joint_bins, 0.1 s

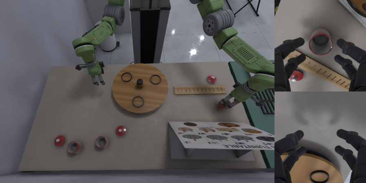R joints 20 -25 55 76 130 135 -81, 410 -317 95, 0 0 -100, -98 -19 0, 61, tips 18 -38 146, 18 39 146, -18 38 147, -18 -38 146. L joints 24 21 34 39 142 115 -117, 564 409 82, 0 0 -100, 57 -82 0, 60, tips 18 38 147, 18 -38 147, -18 -38 147, -18 38 147. Torso joints 787. Base. Camera 829 -74 774, -43 -3 -90, 0 100 -3

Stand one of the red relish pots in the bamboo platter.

128 128 128 128 128 128 128 123 128 128 128 128 128 128 128 128 128 128 128 128 128 128 128 128 128 128 128 121 128 128 128 128 128 128 128 128 128 128 128 128 128 128 128 128
